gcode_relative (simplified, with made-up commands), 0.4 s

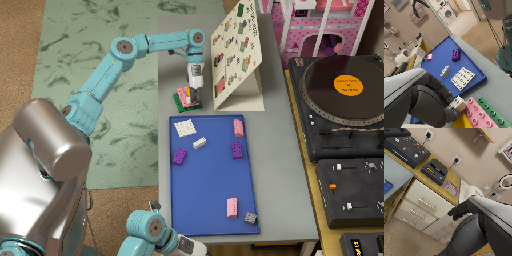R 533 -131 249, 0 0 -100, 100 0 0, 96, tips 15 -12 123, 21 106 124, 4 106 125. L 408 599 64, -2 -6 -100, -37 93 -5, 9, tips 17 -34 124, 21 -59 125, 4 -58 125. Base. Camera 614 -685 1500, -10 62 -78, 98 18 2

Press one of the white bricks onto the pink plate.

T2 G91 G1 X-0.1 Y0.5 Z-5.1 A-0.2 B0.1 C-0.4 S0.0
T2 M100 (thumb) -1.0 -1.8 -1.1
